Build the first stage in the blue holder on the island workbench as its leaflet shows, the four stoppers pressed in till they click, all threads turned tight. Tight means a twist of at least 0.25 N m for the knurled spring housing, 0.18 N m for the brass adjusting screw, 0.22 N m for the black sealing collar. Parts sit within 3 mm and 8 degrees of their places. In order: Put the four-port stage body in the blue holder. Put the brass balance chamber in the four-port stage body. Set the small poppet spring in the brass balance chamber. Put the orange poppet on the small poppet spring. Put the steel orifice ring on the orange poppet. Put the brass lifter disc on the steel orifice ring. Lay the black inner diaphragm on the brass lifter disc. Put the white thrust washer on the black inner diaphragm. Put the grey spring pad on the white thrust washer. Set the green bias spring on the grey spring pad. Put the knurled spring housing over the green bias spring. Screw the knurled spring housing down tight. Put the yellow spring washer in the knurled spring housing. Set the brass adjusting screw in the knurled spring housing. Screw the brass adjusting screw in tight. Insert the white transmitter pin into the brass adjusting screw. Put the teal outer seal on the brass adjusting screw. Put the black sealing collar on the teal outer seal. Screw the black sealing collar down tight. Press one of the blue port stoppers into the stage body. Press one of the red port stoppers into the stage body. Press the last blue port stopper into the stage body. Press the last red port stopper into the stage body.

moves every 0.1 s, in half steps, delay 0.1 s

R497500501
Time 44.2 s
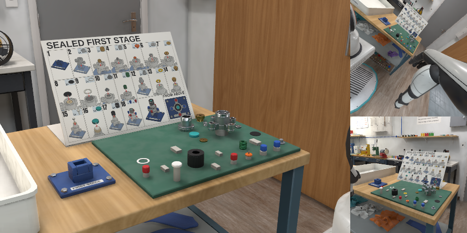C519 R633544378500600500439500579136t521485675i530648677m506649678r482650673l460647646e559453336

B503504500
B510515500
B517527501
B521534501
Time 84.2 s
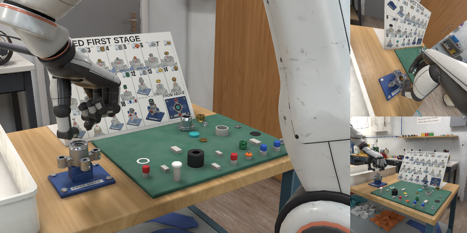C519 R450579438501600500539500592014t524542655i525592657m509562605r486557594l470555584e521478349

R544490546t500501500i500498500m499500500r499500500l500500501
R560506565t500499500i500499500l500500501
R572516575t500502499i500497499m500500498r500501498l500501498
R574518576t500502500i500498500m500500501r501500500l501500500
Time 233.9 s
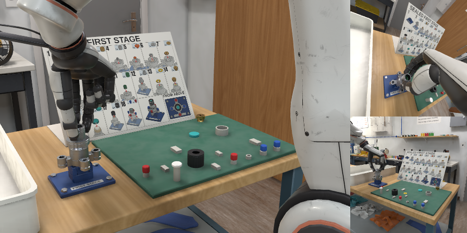C519 R447575439499600500515500599025t521543676i534589678m509589677r486557590l470556581e526476346

R502500501499598497500t501510498r500501496l501501497
R502500501497596498500r500501496l500501497
R502498501497596498500t502511498r500501496l500501497
R503500499497596498500
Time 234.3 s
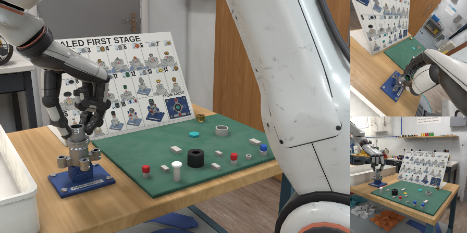C519 R446575439499600501582501557024t521543676i534588678m509588677r486558585l470558577e504486360

R503500499497594501500t502509498i499495499m499497499r500501497l500501498
R503500499497560501500t501504499i500498500m500499500r499500500l501500500
R504500501497514498500t500499500i500500499m500501500r500500502l500499501
R504500501498464499500t500499500i500501500l500499502
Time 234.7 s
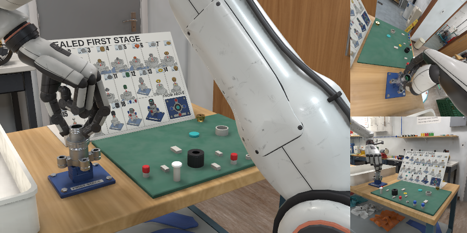C519 R446575439499600501600500507025t521542676i534588678m509589677r486558583l470559575e496494368

R503500499498428499500t500498500i500502500m500502500
R502496497500408500500t500498500i500503500m500503500
R502496497502406501500t500496500i500505500m500505500
R502496497501404503500t500496500i500506500m500505500r500500503l500500502
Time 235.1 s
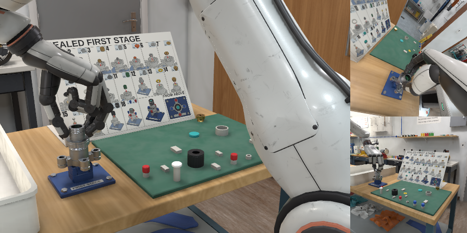C519 R446575439501600500587500550029t521540676i534590678m509591677r486558585l469558577e503487361

R501496498502408501500t500498500r500499506
R504496498502406501500r500499506l500499502
R504496498502408504500t501503500i499499500m500499500r500500506l501498506
R504496498502412504500t501506500i499496500m500496500l501498506
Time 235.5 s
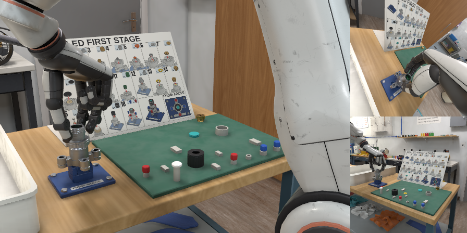C519 R446575439501600499534501594038t521536676i534596678m509596677r486557590l469557579e520478350

R504496498502420504500
R503494499502442504500t500504500i500496500m500496500
R503494499502466504500t499500500i501500500m500501500
R503496499501484503500t500503499i500499500m500499500r500500498l500500499
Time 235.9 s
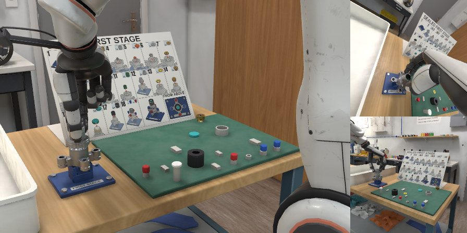C519 R446575438501600499476501597028t522542676i533592678m509592677r486558594l470555585e532475343

Rt501508498i499497499m500497499r500500496l501500496
Rt501511497i499494498m500494498r500500496
Ri499495499r500500496l501501496
Rr500500496l501501496
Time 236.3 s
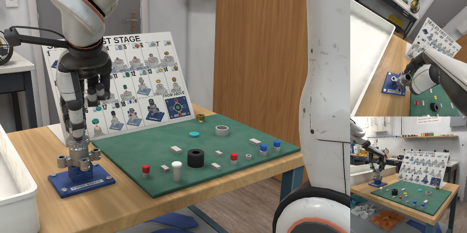C519 R446575438500600500469500595025t522544676i533591677m509591677r486557590l470556581e533475342

Rr499500496
Ri500495499r499501496l500501497
R502496501t501510498m499495499r500501496l500501497
hold
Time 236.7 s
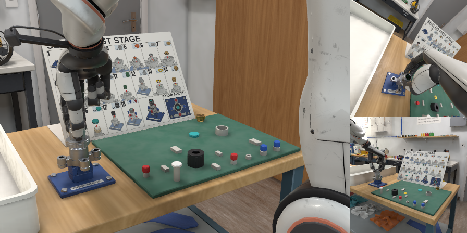C519 R446575438500600500470500595025t521545676i533590678m509591677r486557586l470557577e533475342

Rr500501496l500501497
hold
hold
R502498501502508501500r499502498l500501499
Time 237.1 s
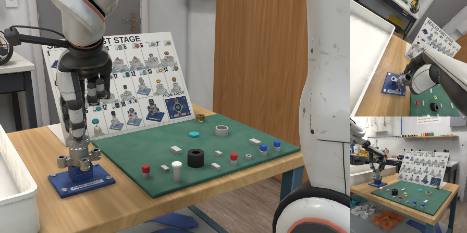C519 R446575438500600500470500595024t521544676i534590678m508590678r486559581l469558573e533475342

R502498501500520500500
R503498499500546500500
R502498501500572500500t501509498m500497499r500501499
R502498501500588500500i499496499
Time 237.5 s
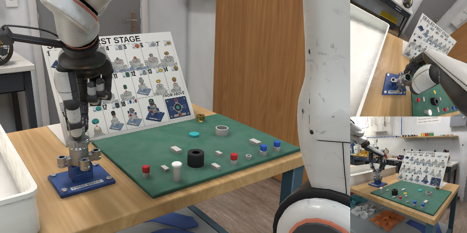C519 R447575438499600500487500599024t521544676i534590678m508590677r486560580l469559572e531475343

R502498501499594497500i499497499
R502500501498596496500t501508498
R500500500497596498500
R502500501498596499500t502507498m500498499
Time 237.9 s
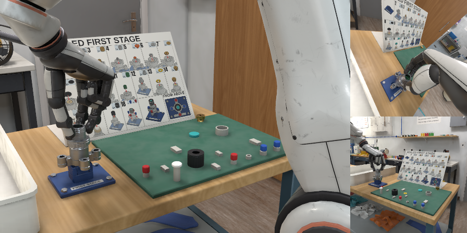C519 R446575439499600500552500585024t520544676i534590678m508590677r486561579l469559572e517479351

R502500501497596498500t502508498
R503500502497598498500
R503500499497590498500t502506498i499498499
R503500499498552499500t501502500i500499500m500499500
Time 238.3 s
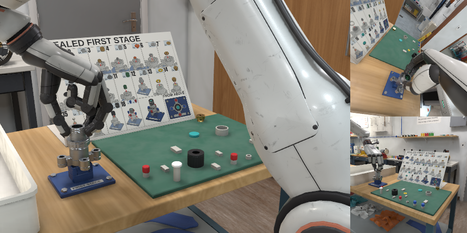C519 R446575439499600501595500530024t520544676i534589678m508590677r486561579l469559572e500490364

R503500499497504501500t500499500i500501500m500501500
R506500499497456501500t500499500i500502500
R506500499498422499500t500499500i500503500m500503500
R502496497500408500500t500499500i500503500m500503500
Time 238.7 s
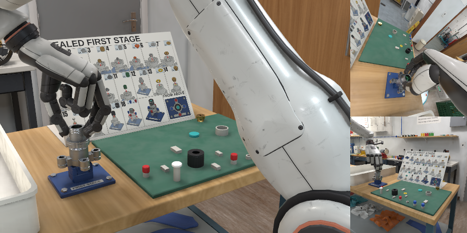C519 R446575439500600500598500521028t520541677i534590678m508590677r486561579l469559572e498492366

R502496497502404501500t500496500i500504500m500504500r500499502l500499502
R502496497502404501500m500503500r500496504l500500504
R503496495502406501500t501497500r500497508l501497507
R502498497503406502500i500501501m500502501r500499506l501499504
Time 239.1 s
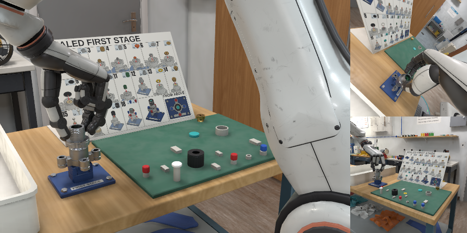C519 R446575439501600499554501584037t520537677i534595678m508595677r486558583l468559575e517479352

R504498498503408502500t501504500i500499500m500498500r500500510l501497508
R505496496502414504500t500506500i500496500m500496500
R504496498502424504500i500495500m500495500
R504496498502446504500t500504500i500496500m500496500
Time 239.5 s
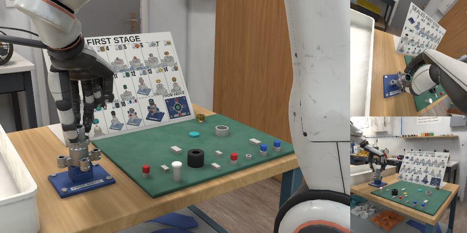C519 R446575439501600499490501600030t521541677i534593678m508593678r486557593l469555584e531475344

R503496499501470503500i500499500m500499500
R503496499501496503500t501510497i499497498m500497498r500500497l501501498
R503498499501516503500t501516495i499494498m500494497r500500496l501501496
R501498498500544500500i499494498r500500496
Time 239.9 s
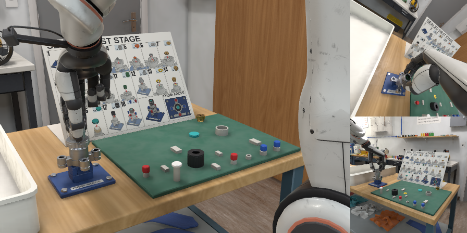C519 R446575439500600500472500596026t521543677i534591678m508590677r486557593l470555584e533475343

R500498500500568500500t502517495i499492498m500493497r500500496l501501496
R501498503500584500500m500492497r500500496l501501497
R501498503500592500500t502518495i499491498r500501496l501501497
R502498501498594499500r500501496l500501497
